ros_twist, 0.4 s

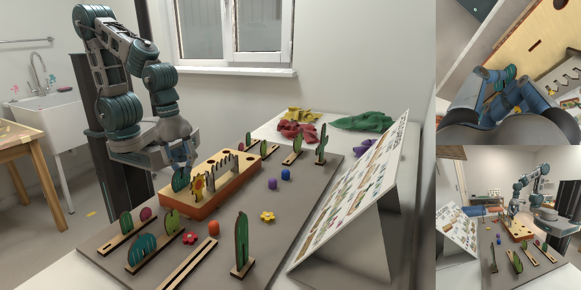R 359 -181 117, 14 -1 -99, 99 -5 14, 17, tips 0 -18 157, -23 0 96, 0 18 157, 16 0 126. Base. Camera 839 -701 477, -51 76 -39, 84 53 -6

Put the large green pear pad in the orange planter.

twist: {linear: {x: 0.006, y: 0.013, z: 0.044}, angular: {x: 0.00, y: 0.00, z: 0.00}}
gripper: {position: 0.017}
thumb: {thumb_x: 0.000, thumb_y: 0.000, thumb_z: 0.000}
index: {index_x: 0.000, index_y: 0.000, index_z: 0.000}
middle: {middle_x: 0.000, middle_y: 0.000, middle_z: 0.000}
ring: {ring_x: 0.000, ring_y: 0.000, ring_z: 0.000}
cmd_vel: {linear: {x: 0.000, y: 0.000}, angular: {z: 0.000}}
